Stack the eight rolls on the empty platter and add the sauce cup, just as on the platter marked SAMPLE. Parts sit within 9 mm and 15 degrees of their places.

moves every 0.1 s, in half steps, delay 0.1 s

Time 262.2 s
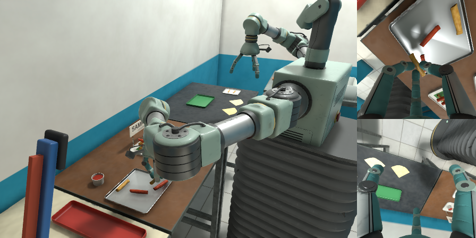C525 R588587585500600500438500422142t500418647i571541647m429541647e652555595 L485636433502600499411503545011t500516647i510493645m490492645e501571364

L572498618499488496500
L572498618499488496500
L570498618499488494500
L570498618499488494500e457508644
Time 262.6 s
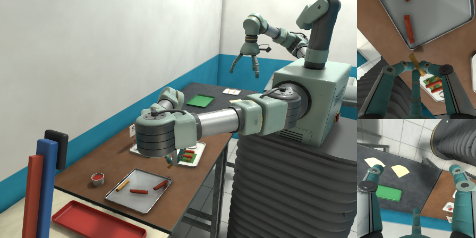C525 R589587585500600500438500422142t500418647i571541647m429541647e653555595 L498636456505600498408505538011t500516647i510493645m490492645e488571385

L569498615499488494500
L564498610499488496500
L552500589499490496500
L538506563
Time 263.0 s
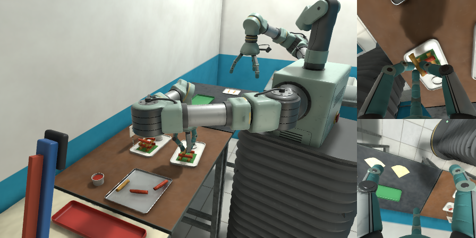C525 R589587585500600500438500422142t500418647i571541647m429541647e653555595 L510636478508600497405509531011t500516647i510493645m490492645e481573411

L521514532500496498500
L510522511
L502526500
L499524498502500500500
